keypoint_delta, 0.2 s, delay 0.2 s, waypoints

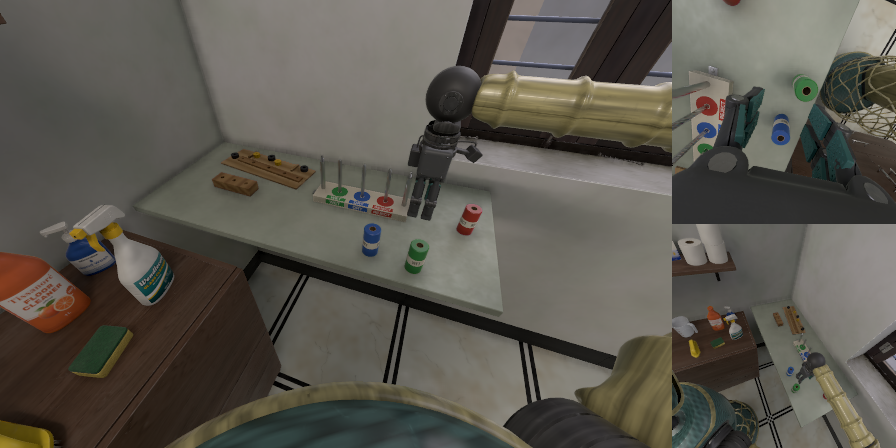R 197 380 473, 0 100 0, -34 0 -94, 60. Base. Head -13 44. Camera 1464, 0 69 73, 100 0 0

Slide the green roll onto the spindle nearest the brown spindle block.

R500501502500500500500501500 B486500500
